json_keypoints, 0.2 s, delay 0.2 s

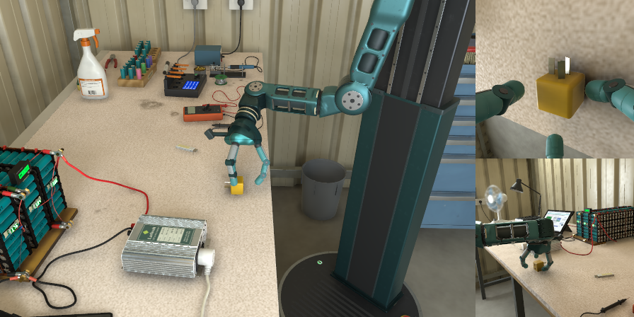R 376 -188 37, 35 35 -87, -89 -17 -43, 66, tips 0 -41 153, 36 21 152, -35 20 152. Camera 1026 478 687, -58 -61 -53, -73 69 0
{"arm": {"points": [333.4, -230.6, 141.1, 413.9, -180.7, 55.8, 337.7, -195.6, 18.6], "thumb": [0.0, -41.4, 152.9], "index": [36.2, 20.9, 152.4], "middle": [-35.4, 20.4, 152.3]}}

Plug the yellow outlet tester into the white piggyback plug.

{"arm": {"points": [359.0, -206.0, 148.5, 420.3, -175.6, 40.9, 338.2, -196.2, 23.1], "thumb": [0.0, -41.5, 152.9], "index": [35.5, 21.1, 152.4], "middle": [-35.3, 19.9, 152.4]}}
